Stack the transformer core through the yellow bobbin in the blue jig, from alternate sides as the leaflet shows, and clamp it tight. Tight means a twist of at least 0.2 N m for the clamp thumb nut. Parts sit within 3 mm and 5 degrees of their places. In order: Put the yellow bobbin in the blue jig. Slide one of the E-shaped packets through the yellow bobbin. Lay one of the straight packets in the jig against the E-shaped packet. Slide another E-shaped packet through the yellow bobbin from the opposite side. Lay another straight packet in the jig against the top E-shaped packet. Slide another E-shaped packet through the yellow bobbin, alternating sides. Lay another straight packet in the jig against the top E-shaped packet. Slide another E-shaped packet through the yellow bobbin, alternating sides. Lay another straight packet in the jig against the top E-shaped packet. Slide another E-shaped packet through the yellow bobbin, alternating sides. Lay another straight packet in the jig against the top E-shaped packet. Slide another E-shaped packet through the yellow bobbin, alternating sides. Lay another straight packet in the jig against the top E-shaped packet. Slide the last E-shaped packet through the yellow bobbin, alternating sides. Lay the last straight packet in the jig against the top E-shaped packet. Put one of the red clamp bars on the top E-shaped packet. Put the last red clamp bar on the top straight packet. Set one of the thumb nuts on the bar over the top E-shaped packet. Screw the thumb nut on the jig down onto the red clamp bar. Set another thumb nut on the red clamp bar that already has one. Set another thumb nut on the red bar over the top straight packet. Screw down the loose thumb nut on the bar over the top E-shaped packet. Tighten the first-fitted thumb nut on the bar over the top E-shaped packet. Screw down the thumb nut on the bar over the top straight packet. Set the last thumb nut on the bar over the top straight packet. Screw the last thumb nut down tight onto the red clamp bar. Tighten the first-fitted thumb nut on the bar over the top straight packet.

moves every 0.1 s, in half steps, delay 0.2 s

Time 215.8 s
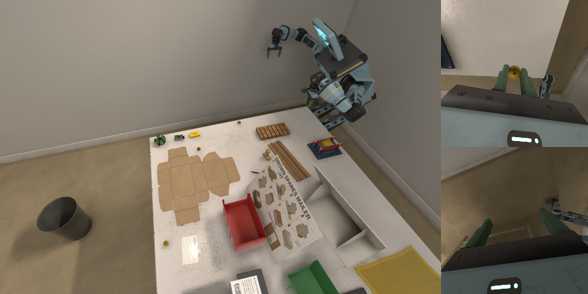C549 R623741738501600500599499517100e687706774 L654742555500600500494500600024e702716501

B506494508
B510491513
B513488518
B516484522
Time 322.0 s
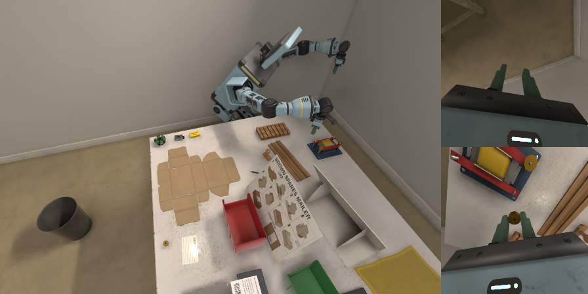C549 R646747488499600502444501417025e570704503 L740742665500600500539500592034e674704701

R513512491
hold
hold
hold
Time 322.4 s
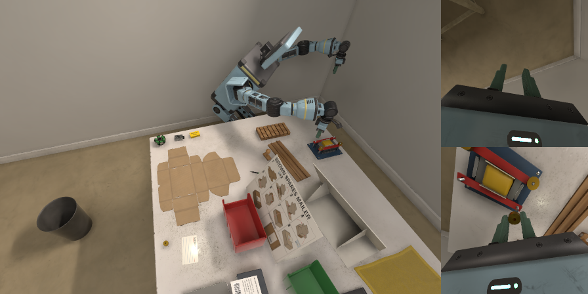C549 R651750484499600500443500418025e579706508 L740742665500600500539500592034e674704701

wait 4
R498506500
R496512498
R494518494
R494520494
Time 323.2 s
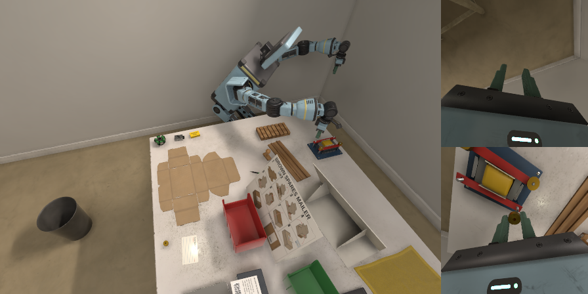C549 R651751484500600500443500418025e579706507 L740742665500600500539500592034e674704701

R494518494
R496514496498500500500
R498510498
R500508500
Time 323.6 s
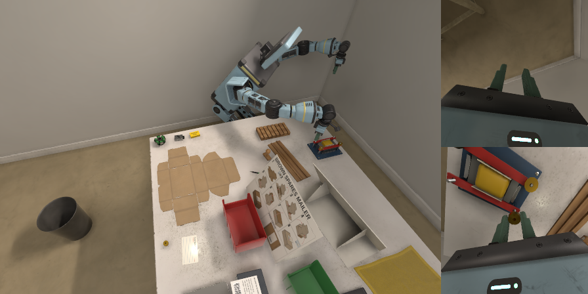C549 R650755483500600500443500418025e577708506 L740742665500600500539500592034e674704701

R502506498
R502506498
R504506498
R504508498
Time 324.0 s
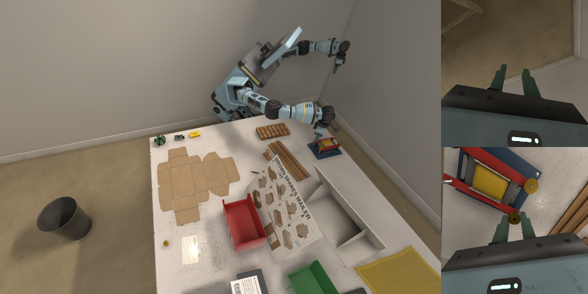C549 R650756483500600499443499418025e577709506 L740742665500600500539500592034e674704701

R502510498
R500514500
hold
hold
